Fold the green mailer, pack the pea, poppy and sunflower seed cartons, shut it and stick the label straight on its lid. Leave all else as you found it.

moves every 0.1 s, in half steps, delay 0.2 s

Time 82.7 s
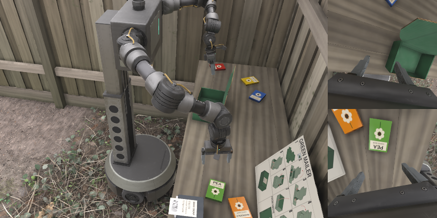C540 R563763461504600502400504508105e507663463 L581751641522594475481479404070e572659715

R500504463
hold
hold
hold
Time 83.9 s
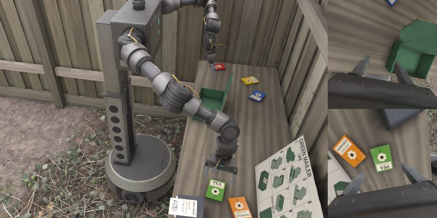C540 R563765447500600500405500533105e513666467 L581751641521594475481479404070e572659715

R499524498
R498548497
R498564497500498500500
R499564498500498500497
R499562498
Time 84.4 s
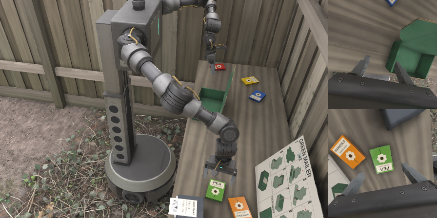C540 R563770446500600500405500533105e514669468 L581751641522594475481479404070e572659715

R499560498
R499554498499500498497
R500546500
R500528500500500500497
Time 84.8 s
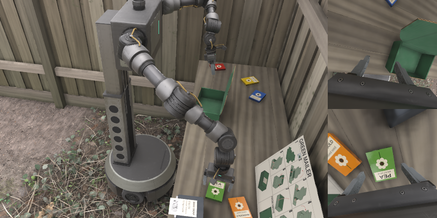C540 R563783446500600500405500532099e518681474 L581751641521594475481479404070e572659715

hold
R500500500500500500497
hold
R498498501500500500497
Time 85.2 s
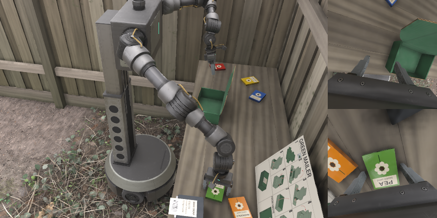C540 R563788446500600500405500532096e519684476 L581751641521594475481479404070e572659715

hold
R500500500500500500497
hold
R500500500500500500497
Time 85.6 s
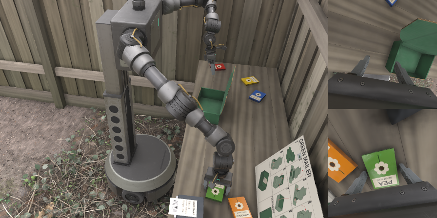C540 R563788446500600500405500532087e519684476 L581751641521594475481479404070e572659715

hold
hold
R500500500500500500497
hold
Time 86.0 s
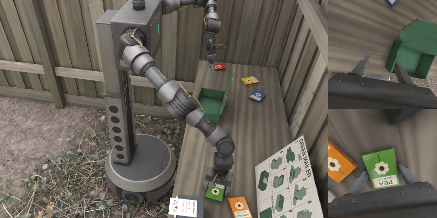C540 R563788446500600500405500532084e519684476 L581751641521594475481479404070e572659715

R500500500500500500497
hold
R498500501500500500497
hold
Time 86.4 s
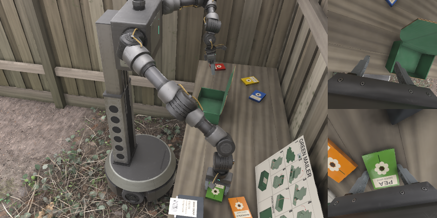C540 R563788446500600500405500532078e519684476 L581751641521594475481479404070e572659715

R500498500500500500497
hold
hold
hold
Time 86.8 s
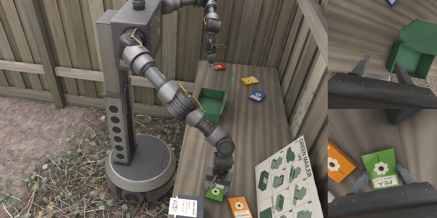C540 R563788446500600500405500532074e519684476 L581751641521594475481479404070e572659715

hold
hold
hold
R498498501
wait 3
R500450503
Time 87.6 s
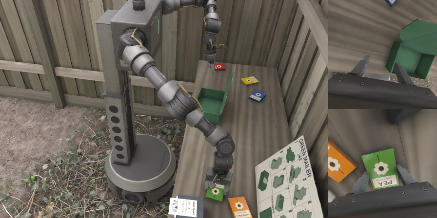C540 R563788446500600500405500532074e519684475 L581751641521594475481479404070e572659715

R498406511502496499500
R499392538501486494500e449400438
R494422575501474494500e451424454
R493450608501462494500
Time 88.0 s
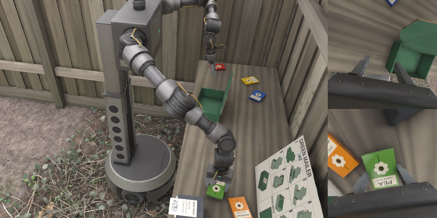C540 R563777447500600500405500530074e513672468 L582751641521594475481479404070e572659715

R495468626501456494500
R495478634502454493500
R495480636504454492500
R489482638505464494500
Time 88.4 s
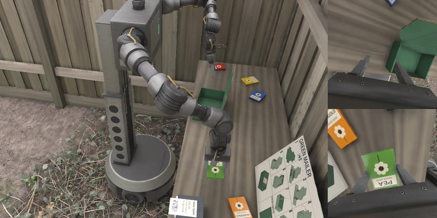C540 R562768465504600500400504509074e507665463 L581751641522594475481479404070e572659715

R488484637505478496500e525492514
R484486639507494500500
R484490639508508501500
R482492639511516502500
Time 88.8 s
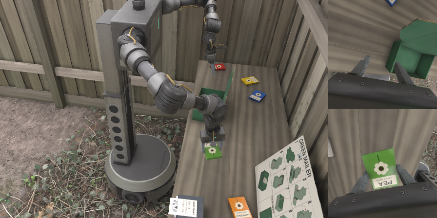C540 R560765491508600504402509485074e508664464 L581751641521594475481479404070e572659715

R482492636510518503500e553510538
R480492637510518503500e560512547
R482492636510520503500e566510555
R484492635510520503500
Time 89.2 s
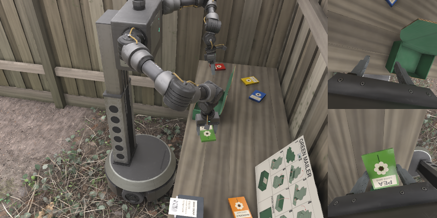C540 R556762522508599510401508495074e521666472 L581751641521594475481479404070e572659715

R488494634508518504500
R501494634504518505500
R516498631496520505500
R530498627489520508500
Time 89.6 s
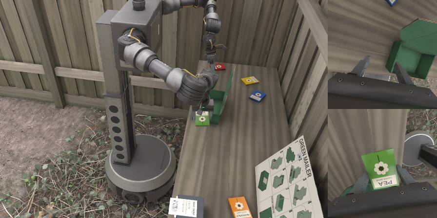C540 R553761545508599514400507506074e531668482 L581751641521594475481479404070e572659715

R538500627484520509500e582496663
R542500626484520509500e568488671
R539500618484518509500e552474669
R525500576489512506500e528478614
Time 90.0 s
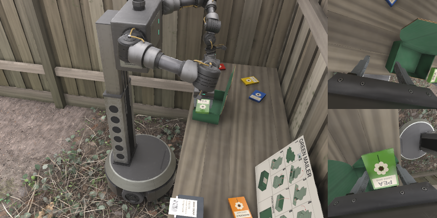C540 R558761570504600508402502519074e548670509 L581751641521594475481479404070e572659715

Re510486550
hold
hold
hold
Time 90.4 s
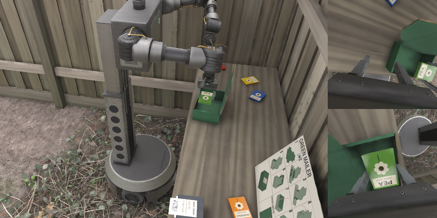C540 R564761587500600499404500528074e555666533 L581751642521594475481479404070e572659715

hold
R501498504
hold
R500500500
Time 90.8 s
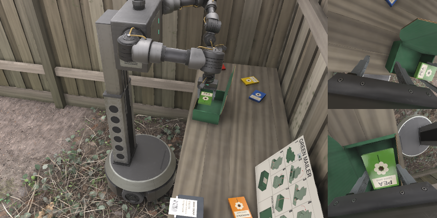C540 R563761586500600500404500528074e555666533 L581751641521594475481479404070e572659715

hold
hold
hold
R520526520
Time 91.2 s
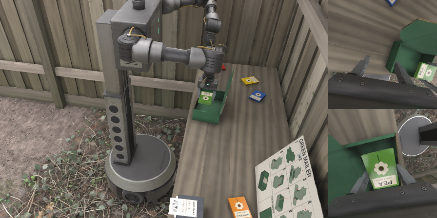C540 R563761586500600500404500528074e555666533 L581751641521594475481479404070e572659715

R536552535500502500500
R535572534
R523574520
R514572509
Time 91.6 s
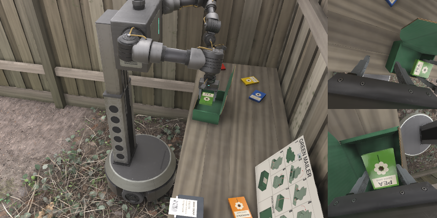C540 R567766590500600500404500528074e555670537 L581751641522594475481479404070e572659715

R508568504
R506560501
R503550500500500500517e492528513
R501530502
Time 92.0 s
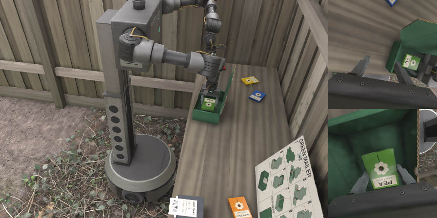C540 R571780592500600500404500529074e553680543 L581751641521594475481479404070e572659715

hold
hold
hold
hold
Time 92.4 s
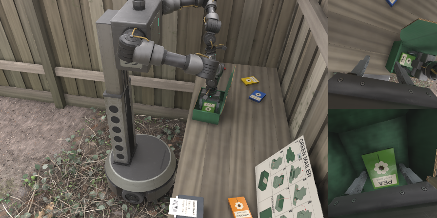C540 R571787593500600500404500529091e552684546 L581751642521594475481479404070e572659715

hold
hold
R500500500
hold
R499500498
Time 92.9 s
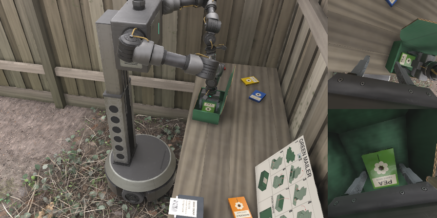C540 R571787593500600500404500529091e552684546 L581751641521594475481479404070e572659715

R498500497
hold
hold
hold
R494448502 L509506536502496503505
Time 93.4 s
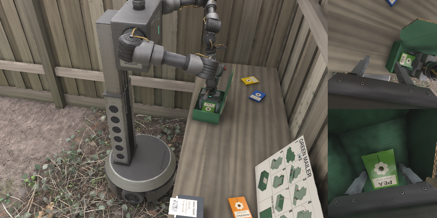C540 R571787592500600500404500529091e552684545 L581751641521594475481479404070e572659715

R487398502 L520514573506492508509
R485368494500492497500e518408464 L526518598507488510500
R481376482498482497497e512406459 L524518599509488508504
R486394451497460492500e505408444 L525516596509490508500
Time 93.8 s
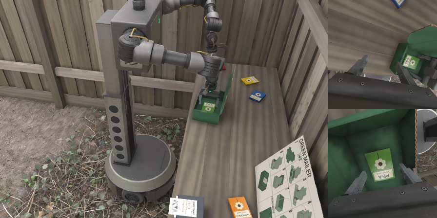C540 R569775592500600500404500528091e554678543 L584753650519596478485481403079e569659719

R487414422494442489500e499416428 L525516594509490508505
R488438404495428486497e487430410 L527516592509488508500
R490458403496424485500e478446401 L525518594510488510504
R490480407498424484497 L525518594510488510500
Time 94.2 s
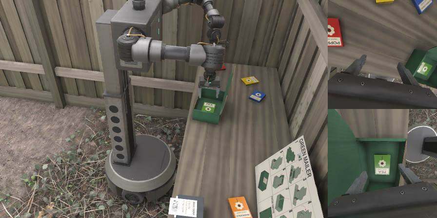C540 R566754580508600499401508493085e554657527 L589757671514598485494486401088e561659732

R490496410498422484500 L525518596507488510504
R491504414498424484497 L525516594507488510500
R491504414498424484500 L525516594509490508505
R489500416495424484497 L525518594509490508500
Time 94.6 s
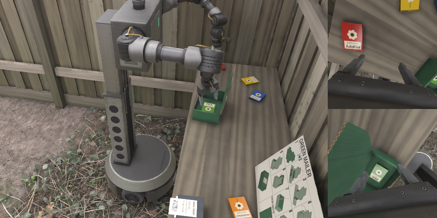C540 R564752564518598504415517450079e550653512 L594760688509599490502490400096e558659736

R489498418493424480500 L524516595509490508504
R490494420490422480497e424498402 L525516596509488508500e500502500
R492494426488428481500e424498412 L523516588509490508500e505500494
R497494452492452486497e448498444 L515510556506492505500e505500494
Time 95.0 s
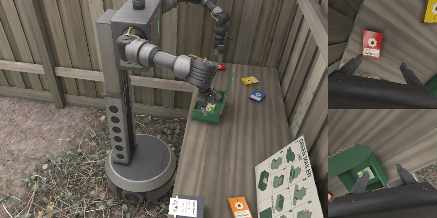C540 R563752548526596511454523414073e537654490 L599763706503600496509496401105e555660739

R497498480 L506504525
hold
hold
hold
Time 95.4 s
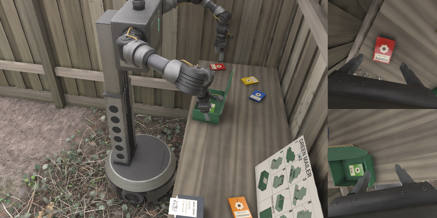C540 R562751539530594515481521404070e527654478 L601765716500600500514500401105e556660738

hold
L500498497
L504498495
L504498495
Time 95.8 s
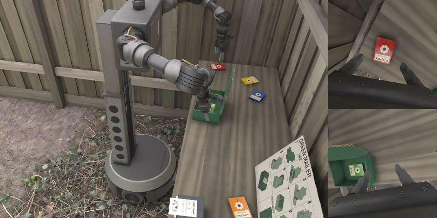C540 R562751540530594515481521404070e527654478 L601765716500600500514500401105e556661738

hold
hold
L500524497
L501548494
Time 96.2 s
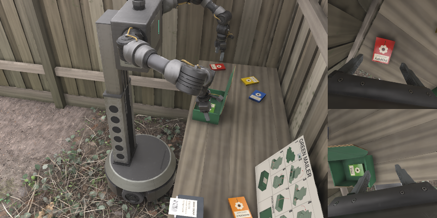C540 R562751540530594515481521404070e527654478 L602765716500600500514500401105e556660738

L501564494
L502564496500498500497
L502564496500498500497
L500560497
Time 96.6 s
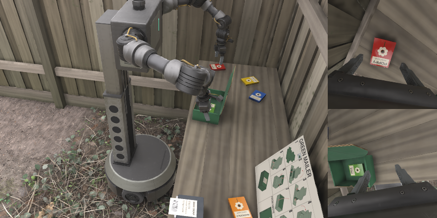C540 R562751540530594515481521404070e527654478 L602776715500600500514500401105e559667734

L500552500499500498497
L498544501
L500528500500502500497
hold
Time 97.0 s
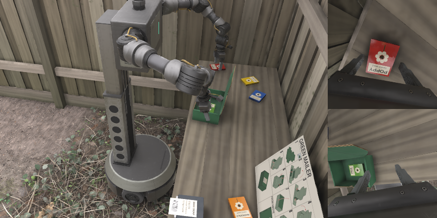C540 R562751540530594515481521404070e527654478 L602785714500600500515500401099e560673731

L500500500502500499497
hold
L498498501500500500497
hold
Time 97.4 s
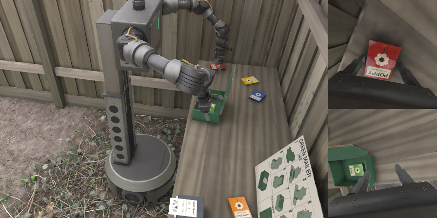C540 R562751540530594515481521404070e527654478 L602788714500600500514500401093e561675730

L500500500500500500497
hold
L500500500500500500497
hold
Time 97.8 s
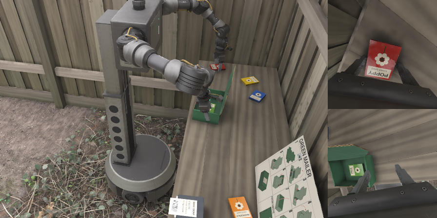C540 R562751540530594515481521404070e527654478 L602788714500600500514500401087e561675730

hold
hold
L500500500500500500497
hold
L500500500500500500497
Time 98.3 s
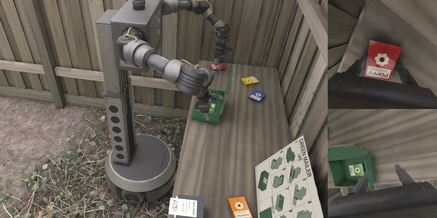C540 R562751540530594515481521404070e527654478 L602788714500600500514500401084e561675730

hold
L500500500500500500497
hold
L499500498500500500497
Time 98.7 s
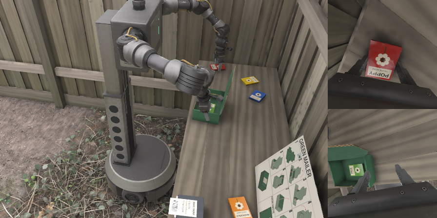C540 R562751540530594515481521404070e527654478 L602788714500600500514500401075e561675730

hold
hold
hold
hold
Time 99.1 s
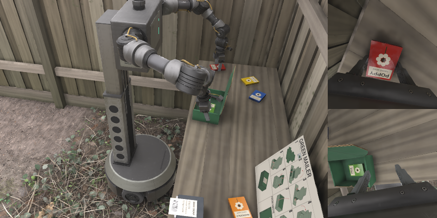C540 R562751540530594515481521404070e527654478 L602788714500600500514500401074e561675730

hold
L500500503
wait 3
L499450496500502500500
L495406486500506500500e489432528
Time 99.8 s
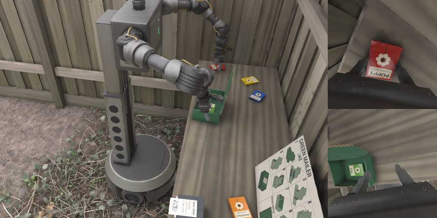C540 R562751540530594515481521404070e527654478 L602788715500600500514500401074e561675730

L490394457499522498500
L476424425500540500500
L470452393500558500500
L464470375501566502500
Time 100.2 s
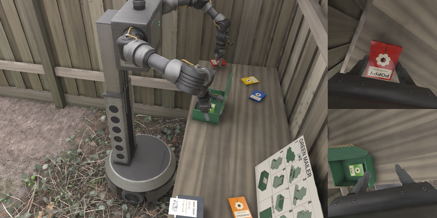C540 R562751540530594515481521404070e527654478 L601775712500600500509500400074e559666734

L460476367501572502500
L460474367500574500500e547480432
L462468369498576501500e546478425
L460464370498578501500e545472414
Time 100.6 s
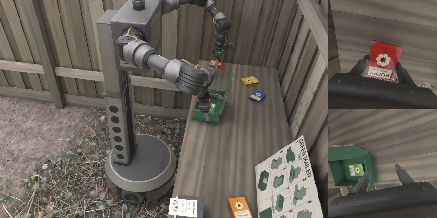C540 R562751540530594515481521404070e527654478 L594767689500600501466501406074e565661727

L458464371498578501500
L460466370500578500500
L462472369500574500500
L462480369500570500500
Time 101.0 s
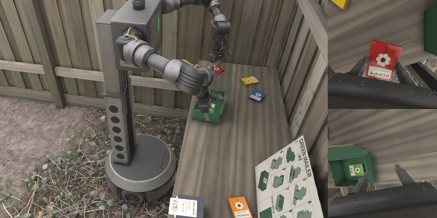C540 R562751540530594515481521404070e527654478 L587761663500600500424500436074e573656711

L462494369500562500500e526496371
L462508366500556500500e519502366
L464514365498554501500
L462518366500552503500
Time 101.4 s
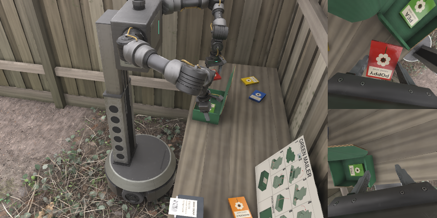C540 R562751540530594515481521404070e527654478 L579757638501600500402501479074e580654688

L463518368500552500500
L464516375500548500500
L476508418499532498500
L490504467
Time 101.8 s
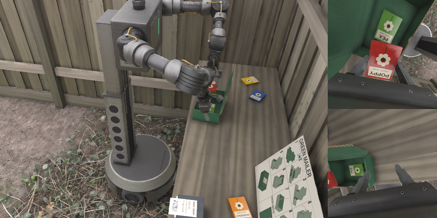C540 R562751540530594515481521404070e527654478 L572760611500600500401500515074e580657661

hold
hold
hold
hold
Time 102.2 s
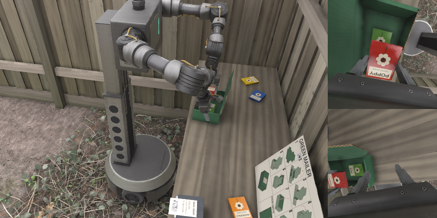C540 R562751540530594515481521404070e527654478 L569761600500600500404500529074e578658650

hold
L500498497
hold
hold
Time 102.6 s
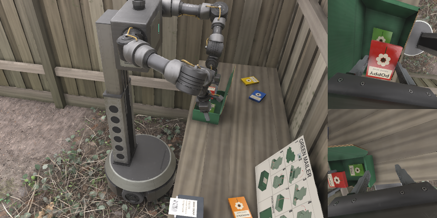C540 R562751539530594515481521404070e527654478 L569761600500600500404501529074e578658650

hold
hold
L503524478
L507550460
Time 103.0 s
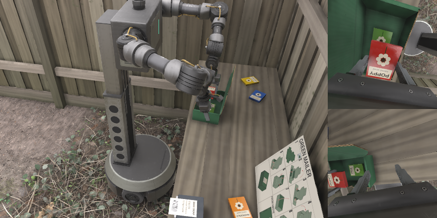C540 R562751540530594515481521404070e527654478 L569761600500600500404501529074e578658650

L507566460
L507566472
L505562486
L502556493
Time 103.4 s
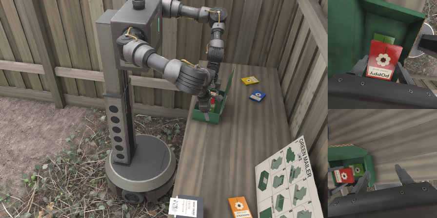C540 R562751540530594515481521404070e527654478 L570769595500600500404500529074e576664644

L503548498
L502542499500500500517
L502526499
hold
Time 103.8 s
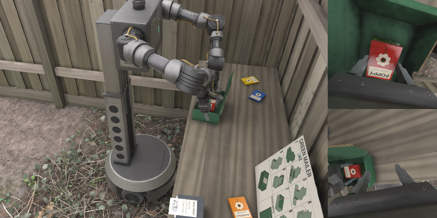C540 R562751540530594515481521404070e527654478 L571780593500600500404500529074e574673641

hold
hold
hold
hold
